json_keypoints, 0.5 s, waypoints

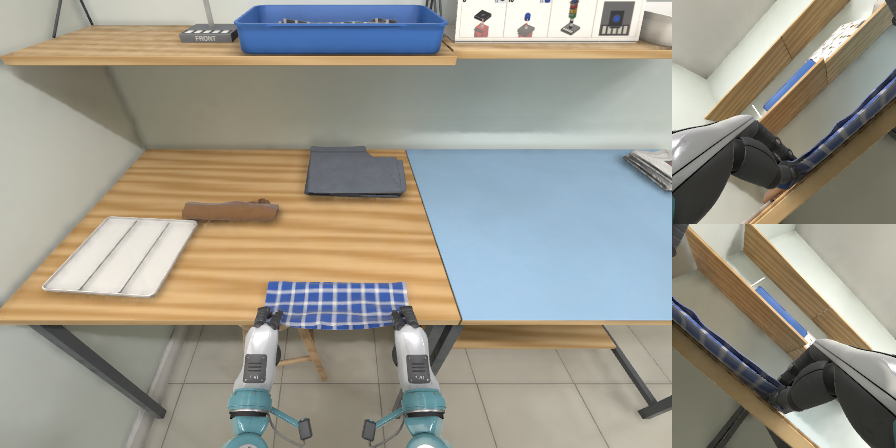R 468 -118 802, 88 0 -47, 47 1 88, 0, tips 14 37 126, 19 51 126, 5 51 126. L 468 118 804, 88 1 -47, -47 0 -88, 0, tips 16 -37 125, 24 -50 126, 3 -48 126. Base. Head 0 43. Camera 166 0 1330, 73 0 -68, 0 -100 0
{"right": {"points": [361.9, -118.5, 858.3, 463.1, -118.1, 793.1, 472.5, -118.0, 810.8], "thumb": [14.3, 36.6, 125.8], "index": [19.2, 51.3, 125.8], "middle": [4.6, 51.0, 126.1]}, "left": {"points": [361.8, 116.3, 860.2, 463.0, 117.6, 794.9, 472.4, 117.7, 812.6], "thumb": [15.7, -37.4, 125.2], "index": [23.7, -50.1, 125.7], "middle": [2.8, -47.9, 125.9]}, "base": [0.0, 0.0, 0.000], "head": [0.001, 0.749]}

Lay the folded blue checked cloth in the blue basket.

{"right": {"points": [382.9, -120.1, 901.2, 477.5, -119.2, 826.7, 488.5, -119.2, 843.3], "thumb": [16.9, 57.0, 119.0], "index": [19.7, 38.8, 121.1], "middle": [4.8, 44.7, 123.1]}, "left": {"points": [382.7, 118.0, 902.5, 476.9, 119.1, 827.5, 488.0, 119.2, 844.1], "thumb": [17.0, -55.7, 118.4], "index": [19.7, -38.1, 120.7], "middle": [4.3, -41.7, 122.7]}, "base": [-0.1, 0.0, 0.000]}
